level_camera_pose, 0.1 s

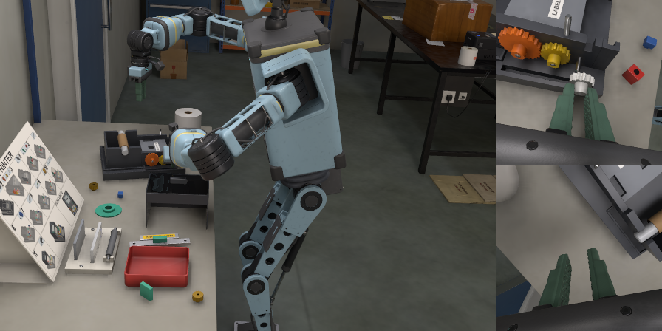R -343 759 2078, 0 100 0, -21 0 -98, 21. L -181 898 1819, -19 71 68, 97 0 26, 13. Base. Camera 959, 3 44 90, 100 -7 0
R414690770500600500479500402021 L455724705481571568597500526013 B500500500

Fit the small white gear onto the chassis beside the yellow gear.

L454725705481571568597500526000
